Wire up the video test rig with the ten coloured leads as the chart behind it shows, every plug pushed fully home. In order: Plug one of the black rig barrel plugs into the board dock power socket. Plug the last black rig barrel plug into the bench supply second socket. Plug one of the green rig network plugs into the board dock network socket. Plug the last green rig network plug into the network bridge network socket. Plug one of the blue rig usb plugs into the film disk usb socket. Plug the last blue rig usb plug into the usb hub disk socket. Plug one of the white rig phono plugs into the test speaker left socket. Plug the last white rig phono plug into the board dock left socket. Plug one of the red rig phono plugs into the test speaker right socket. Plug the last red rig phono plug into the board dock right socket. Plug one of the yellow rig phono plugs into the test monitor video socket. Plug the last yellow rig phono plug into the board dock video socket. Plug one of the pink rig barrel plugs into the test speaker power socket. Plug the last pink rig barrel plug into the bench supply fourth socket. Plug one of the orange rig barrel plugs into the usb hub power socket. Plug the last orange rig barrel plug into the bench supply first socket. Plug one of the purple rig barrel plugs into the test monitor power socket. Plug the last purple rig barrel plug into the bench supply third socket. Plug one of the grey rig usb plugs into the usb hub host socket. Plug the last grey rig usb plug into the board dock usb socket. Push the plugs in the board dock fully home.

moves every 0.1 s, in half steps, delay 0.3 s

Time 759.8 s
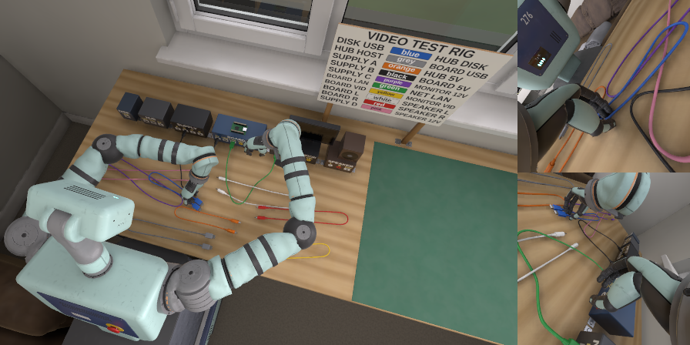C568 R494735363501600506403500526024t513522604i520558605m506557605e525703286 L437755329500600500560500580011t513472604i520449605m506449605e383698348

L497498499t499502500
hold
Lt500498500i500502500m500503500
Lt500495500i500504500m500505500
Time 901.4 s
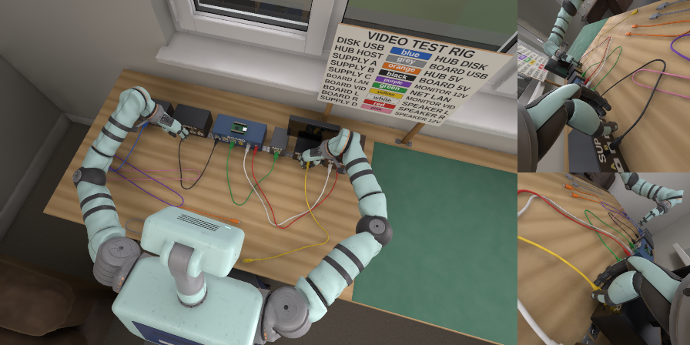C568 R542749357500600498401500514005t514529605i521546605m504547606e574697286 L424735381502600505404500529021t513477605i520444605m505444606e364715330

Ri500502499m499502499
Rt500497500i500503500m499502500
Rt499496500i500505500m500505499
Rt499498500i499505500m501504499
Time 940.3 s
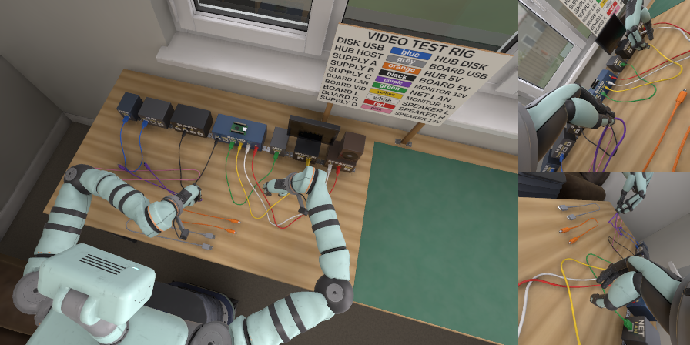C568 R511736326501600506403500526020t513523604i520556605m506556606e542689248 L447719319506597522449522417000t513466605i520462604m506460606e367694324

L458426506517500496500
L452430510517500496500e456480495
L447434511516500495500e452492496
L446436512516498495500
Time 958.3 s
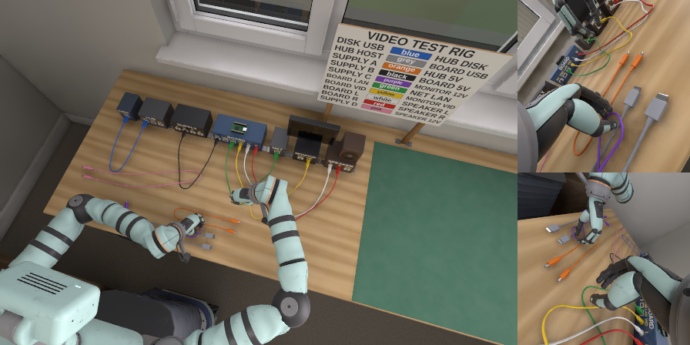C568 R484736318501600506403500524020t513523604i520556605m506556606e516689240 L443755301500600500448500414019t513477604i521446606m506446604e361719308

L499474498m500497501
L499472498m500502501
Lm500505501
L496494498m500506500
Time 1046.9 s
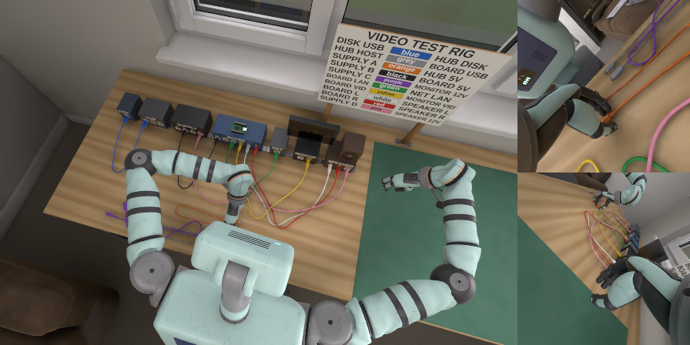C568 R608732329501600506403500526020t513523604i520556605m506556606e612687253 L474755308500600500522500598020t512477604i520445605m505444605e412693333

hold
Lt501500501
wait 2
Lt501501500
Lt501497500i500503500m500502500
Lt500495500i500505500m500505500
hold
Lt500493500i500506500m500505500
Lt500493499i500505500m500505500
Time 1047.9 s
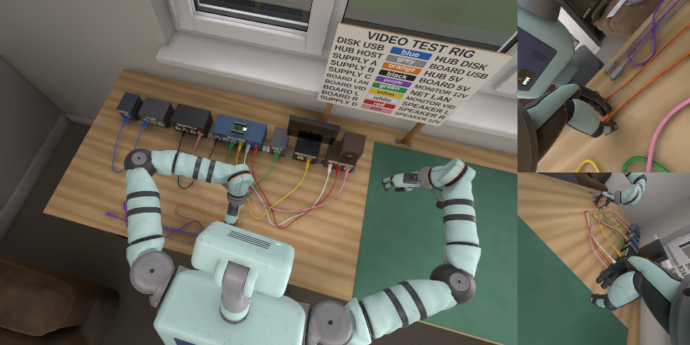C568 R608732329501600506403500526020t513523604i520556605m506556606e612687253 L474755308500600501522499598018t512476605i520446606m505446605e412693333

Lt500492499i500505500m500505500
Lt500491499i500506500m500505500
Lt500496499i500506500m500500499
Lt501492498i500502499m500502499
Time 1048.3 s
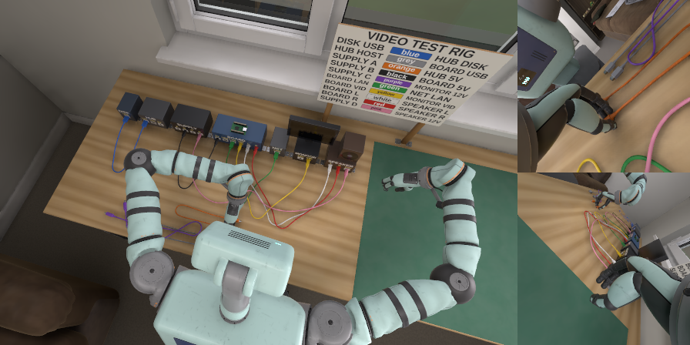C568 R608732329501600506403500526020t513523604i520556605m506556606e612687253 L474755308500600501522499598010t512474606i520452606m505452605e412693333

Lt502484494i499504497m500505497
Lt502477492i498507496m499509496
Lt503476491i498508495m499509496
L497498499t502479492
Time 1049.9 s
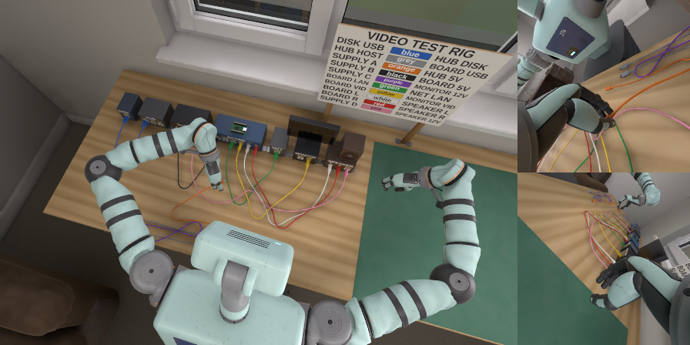C568 R608732329501600506403500526020t513523604i520556605m506556606e612687253 L460733337501600499458501591005t512470605i519454605m504452605e390684323

hold
hold
hold
hold
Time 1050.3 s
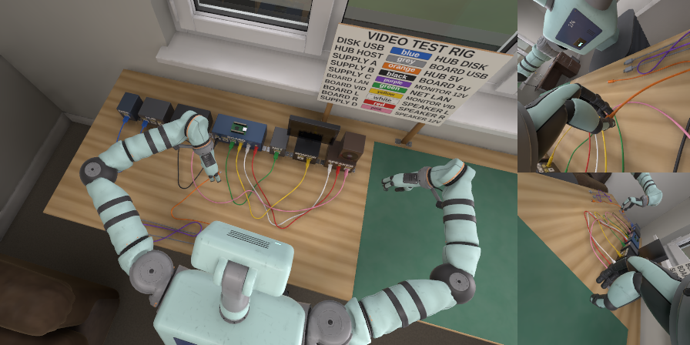C568 R608732329501600506403500526020t513523604i520556605m506556606e612687253 L458732340501600500451500587005t512470605i519454605m504452605e389683322

B500502500
B500510500
B500523500
B499536500
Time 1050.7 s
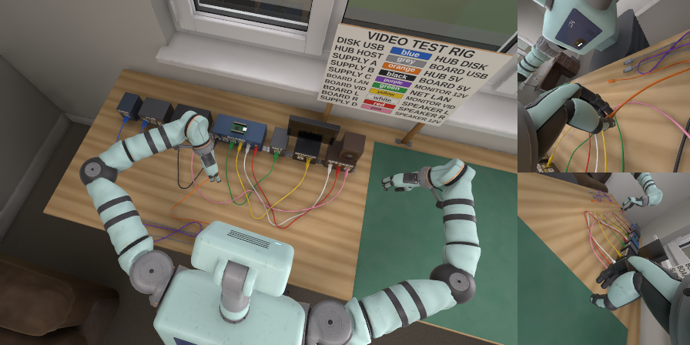C568 R608732329501600506403500526020t513523604i520556605m506556606e611687253 L458732340500600501452500588005t512470605i519454605m504452605e388683322

B499546500
B499554500
B499558499
B500558499
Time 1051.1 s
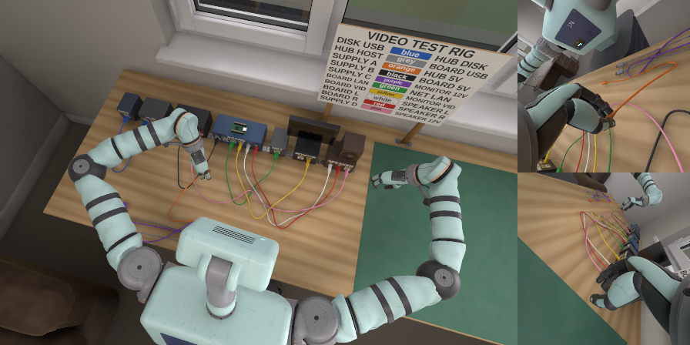C568 R593732333501600506403500526020t513523604i520556605m506556606e597687257 L444732344500600501452500588005t512470605i519454605m504452605e374684326

B500553500
B499546500
B499535500
B500522500
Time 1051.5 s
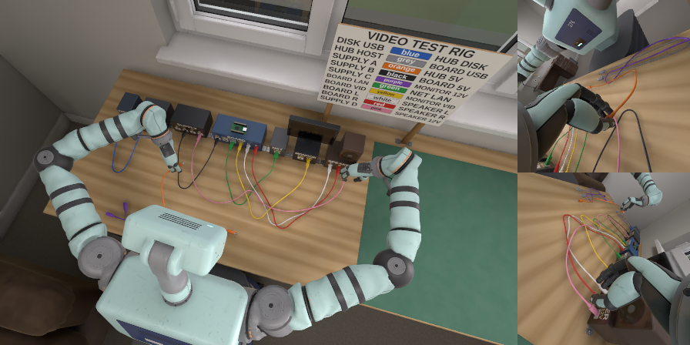C568 R569732339502600506403500526020t513523604i520556605m506556606e573687263 L419733351501600501452500588005t512470605i519453605m504452605e350683333

L507494496 B500509500
hold
hold
hold
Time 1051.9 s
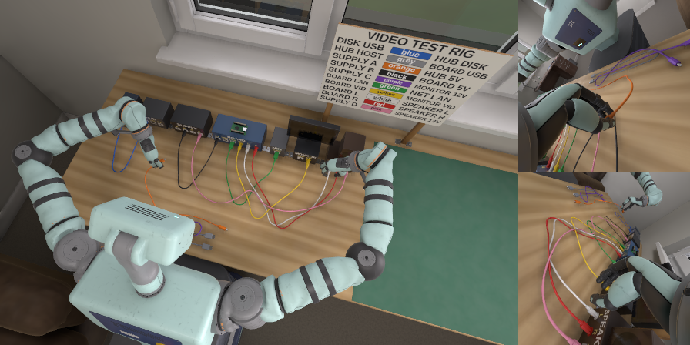C568 R558732342502600506403500526020t513523604i520556605m506556606e563687265 L409732353501600500452500588005t512470605i519453605m504452605e340683335

hold
hold
hold
hold
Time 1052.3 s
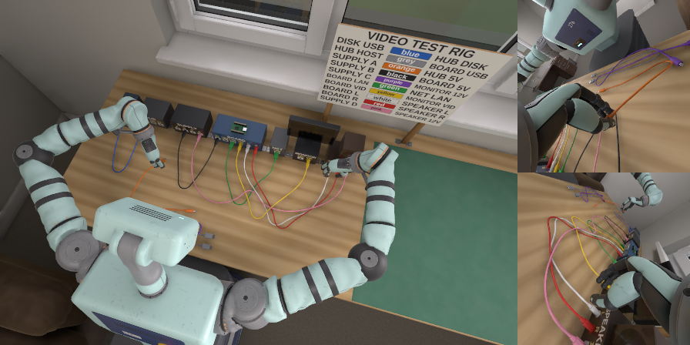C568 R559732342501600506403500526020t513523604i520556605m506556606e563687265 L410732353501600501452500588005t512470605i519453605m504452605e340683335

L489502517500488500500
L479510538500474500500
L468518561502458499500
L460522578502446499500
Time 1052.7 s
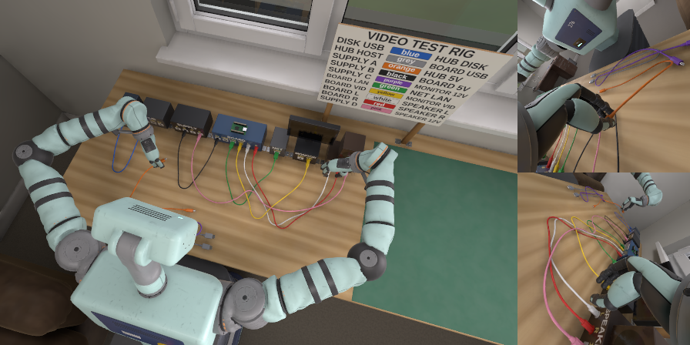C568 R559732342501600506403500526020t513523604i520556605m506556606e563687265 L409733355500600501449500586005t512470605i519453605m504452605e339684335

L454526590502440499500
L454530594502438499500
L464532583503446501500
L474534567503460501500
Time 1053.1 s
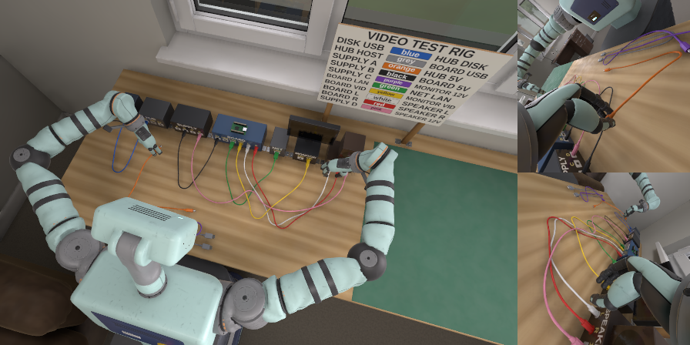C568 R559732342502600506403500526020t513523604i520556605m506556606e563687265 L401738371501600501420500561005t512470605i519453605m504452605e336687333

L487534546503478501500
L499532527503492501500
L502518513
L501504502
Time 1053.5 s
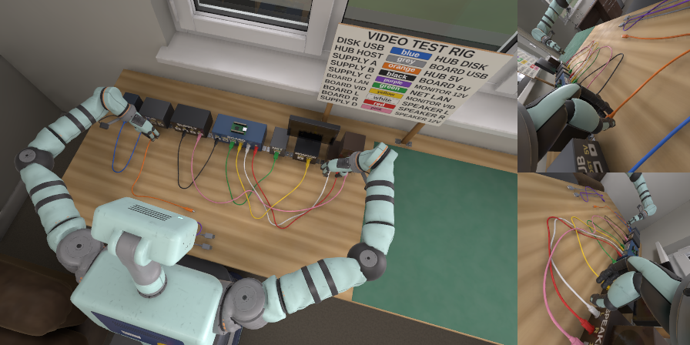C568 R559732342502600506403500526020t513523604i520556605m506556606e563687265 L395746387500600501406500534005t512470605i519453605m504452605e337692335

hold
hold
hold
hold
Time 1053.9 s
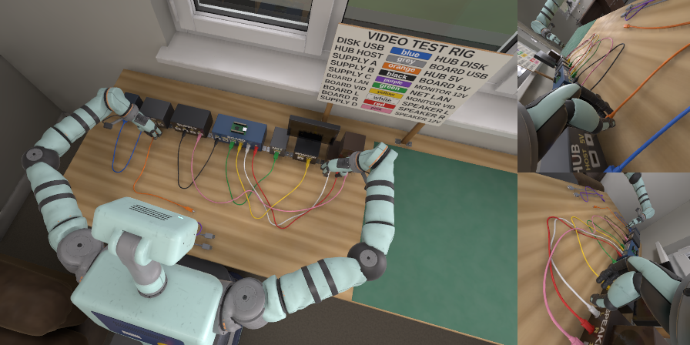C568 R559732342502600506403500526020t513523604i520556605m506556606e563687265 L395749389500600502406500533005t512470605i519453605m504452605e338693336

hold
L505498511
L511500524499502498500
L513500523
L509498518
L505496516501500502500
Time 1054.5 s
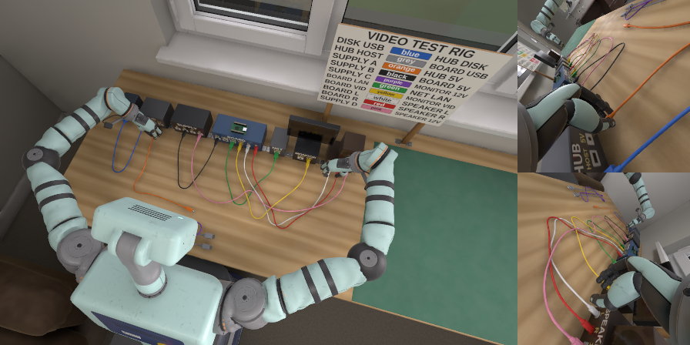C568 R559732342502600506403500526020t513523604i520556605m506556606e563687265 L396749391500600502406500533005t512470605i519453605m504452605e341694338

L503496512
L501496509
L497498509
L498498511
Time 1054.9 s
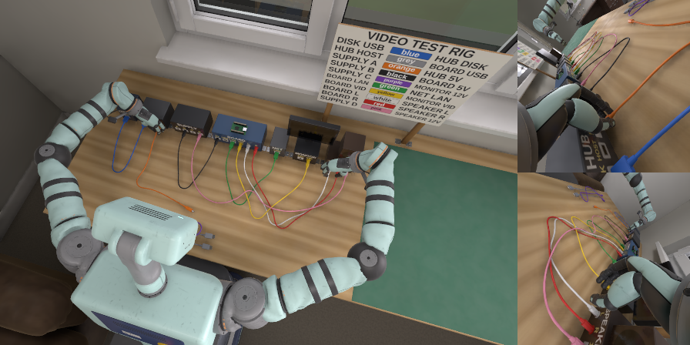C568 R559732342502600506403500526020t513523604i520556605m506556606e563687265 L398749395500600501406500534005t513470605i520453606m504452605e346695340

L500498512
L498498511
L495498510
L497496507
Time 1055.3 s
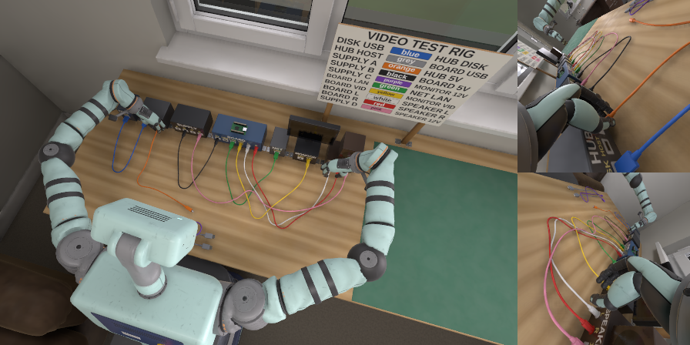C568 R559732341502600506403500526020t513523604i520556605m506556606e563687266 L398749397500600501406500534005t514469604i520452606m504451606e348696341

L501494504
L503496505
L505500504
L501502504
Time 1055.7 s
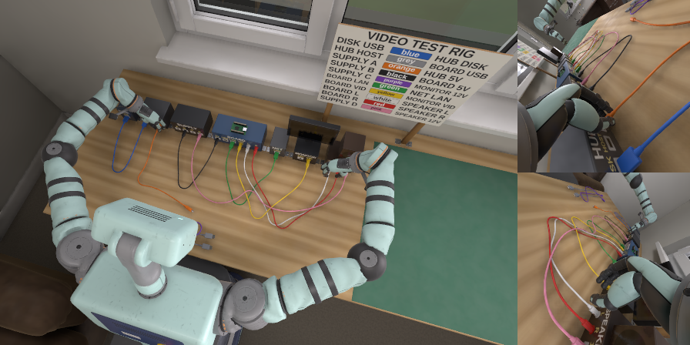C568 R559732341501600506403500526020t513523604i520556605m506556606e563687265 L398749398500600500406500534005t514469604i520452606m504451606e349696342

L497502507
L498500508
L498496508
L497496502
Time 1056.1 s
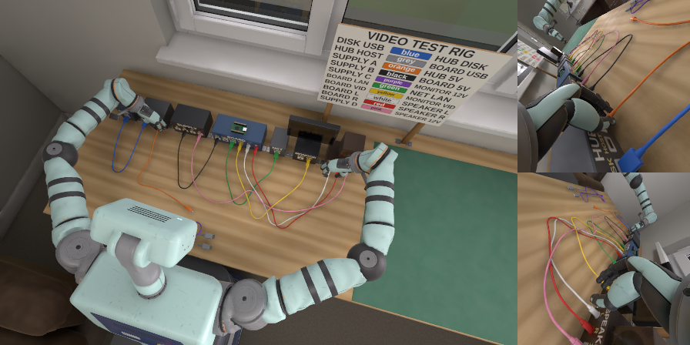C568 R559732341502600506403500526020t513523604i520556605m506556606e563687266 L398749398500600501406500534005t514469604i520452606m504451606e350696342

L496496498
L498496497
hold
hold
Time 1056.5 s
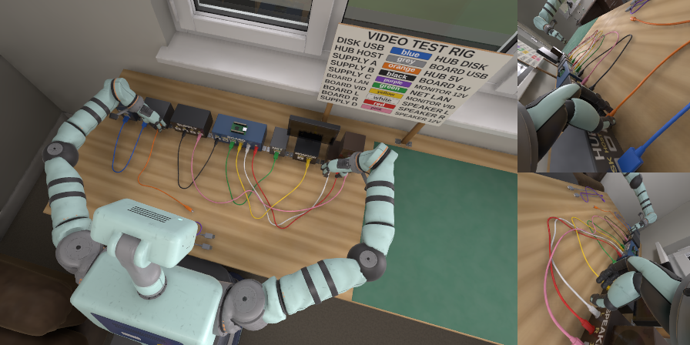C568 R559732342501600506403500526020t513523604i520556605m506556606e563687266 L398749398500600501406500534005t514469604i520452606m504451606e349696342

hold
L497496499500500500500t501485495i498509497m500509496
Lt500495499i500503499m500503499
Lt500501500i500499500m500499500
Lt500501500i500499500m500499500
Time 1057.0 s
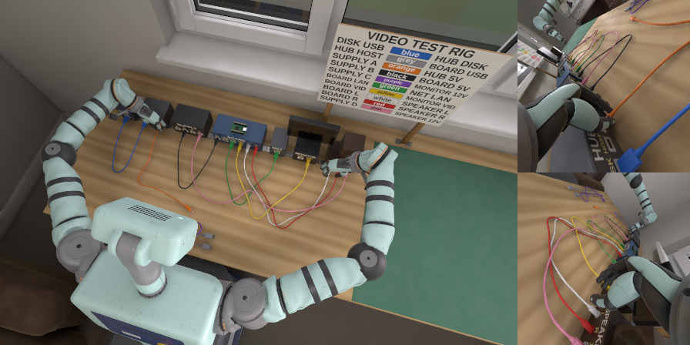C568 R559732342502600506403500526020t513523604i520556605m506556606e563687265 L398749398500600501406500534005t514469604i520452606m504451606e348696342

Lt500502500i499498500m500498500
L498498497t500502500i499498500m500498500
Lt500505499i500494499m500495499
Lt500506500i500493499m501495499
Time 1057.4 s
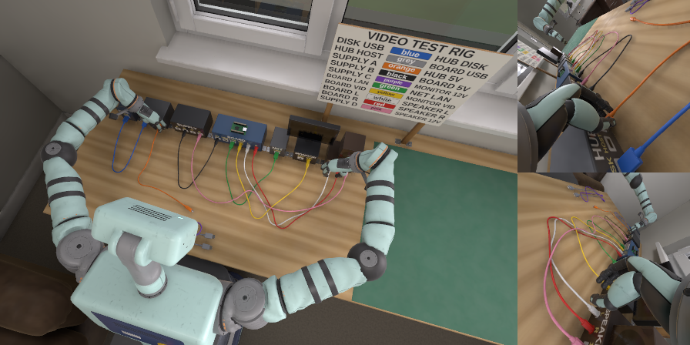C568 R559732342502600506403500526020t513523604i520556605m506556606e563687265 L398749398500600501406500534009t514471605i520450606m504449606e349696342

Lt499505500i500496499m501497499
hold
L498494497i500501500
L498478494
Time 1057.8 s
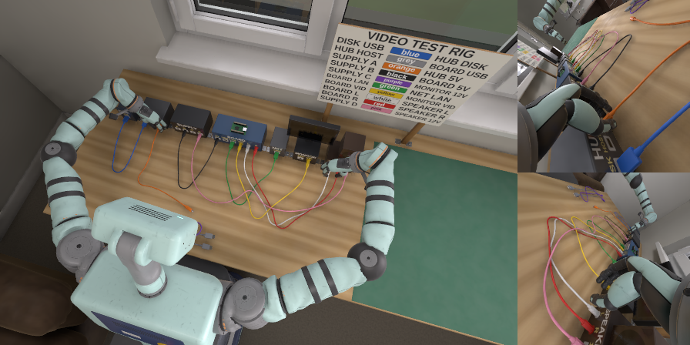C568 R559732342502600506403500526020t513523604i520556605m506556606e563687265 L398749398500600501406500534017t514474604i520445606m504445606e348696341

L500460488502498499500
L503450472503494498500
L506448458506490498500
L506456458506490498500
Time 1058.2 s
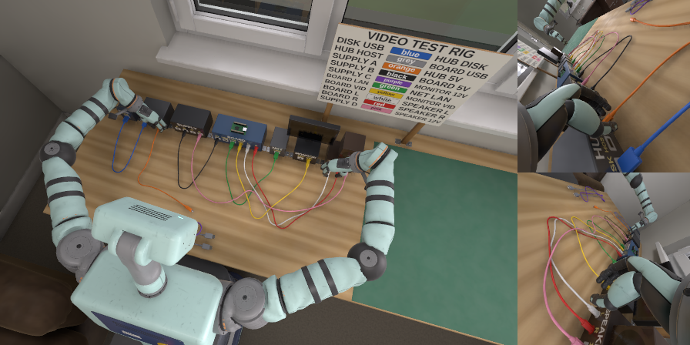C568 R559732342501600506403500526020t513523604i520556605m506556606e563687265 L397746397500600501406500534021t513477605i520444605m505444605e347693340

L504468466503492498500
L502482482
hold
L501498497
